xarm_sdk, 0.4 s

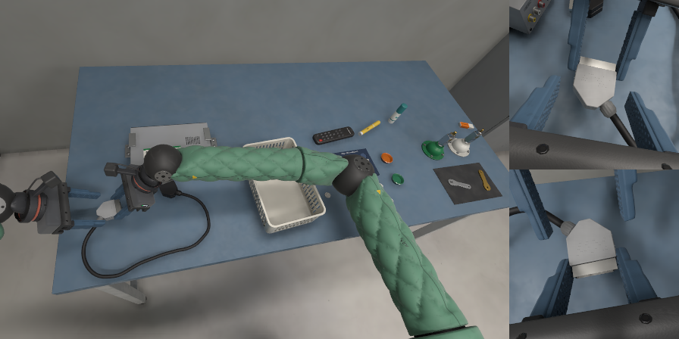R 779 275 60, 1 67 -74, 100 -1 0, 46. L 780 322 78, 0 -71 -71, -100 1 0, 70. Camera 420 153 785, 41 -32 -85, -39 -91 15
right.set_servo_cartesian([779.1, 274.8, 59.8, 179.9, -42.0, 89.5])
right.set_gripper_position(354)
left.set_servo_cartesian([779.8, 321.8, 78.5, -179.7, -44.9, -90.8])
left.set_gripper_position(539)

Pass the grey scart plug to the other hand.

right.set_servo_cartesian([778.9, 274.7, 60.2, 179.9, -42.0, 89.5])
right.set_gripper_position(278)
left.set_servo_cartesian([779.7, 305.5, 62.0, -179.5, -44.7, -90.9])
